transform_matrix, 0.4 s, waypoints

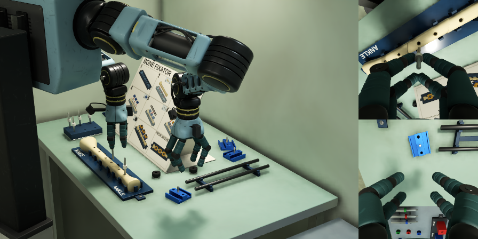R 273 -278 141, 0 0 -100, 95 -31 0, 43, tips 19 -29 131, 19 30 132, -19 29 131, -19 -29 131. L 296 19 102, 0 0 -100, 74 67 0, 7, tips 18 12 131, 19 -11 131, -19 -6 129, -19 5 129. Base. Camera -747 -1120 795, 71 60 -37, 65 -76 0
right matrix: 0.310 0.951 -0.001 0.273 0.951 -0.310 0.001 -0.278 0.001 -0.002 -1.000 0.141; gripper: 0.043; thumb: 0.019 -0.029 0.131; index: 0.019 0.030 0.132; middle: -0.019 0.029 0.131; ring: -0.019 -0.029 0.131
left matrix: -0.671 0.742 0.003 0.296 0.742 0.671 -0.002 0.019 -0.003 0.001 -1.000 0.102; gripper: 0.007; thumb: 0.018 0.012 0.131; index: 0.019 -0.011 0.131; middle: -0.019 -0.006 0.129; ring: -0.019 0.005 0.129
base: 0.000 0.000 0.000

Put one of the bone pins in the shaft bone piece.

right matrix: 0.310 0.951 0.000 0.274 0.951 -0.310 0.000 -0.278 0.000 -0.001 -1.000 0.141
left matrix: -0.670 0.741 -0.039 0.294 0.742 0.670 -0.023 0.025 0.009 -0.045 -0.999 0.097; gripper: 0.000; thumb: 0.018 0.000 0.126; index: 0.019 0.009 0.121; middle: -0.019 0.007 0.122; ring: -0.019 -0.007 0.122
